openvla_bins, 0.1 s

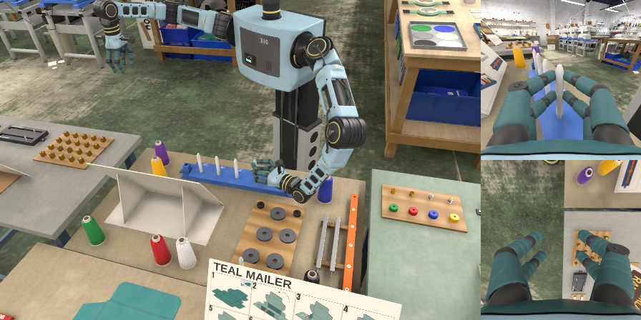R -483 -388 1390, 7 77 64, -29 63 -72, 49, tips 19 -33 131, 19 33 131, -19 33 131, -19 -33 131. L 63 26 1319, -73 -38 56, 68 -51 54, 6, tips 19 9 131, 19 -13 131, -19 -13 131, -19 9 131. Base. Camera 968, -7 -77 -64

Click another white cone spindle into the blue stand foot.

128 128 128 128 128 128 113 128 128 128 128 128 128 128 128 128 128 128 128 128 129 128 128 128 128 0 128 128 128 128 128 128 128 128 128 128 128 128 128 128 128
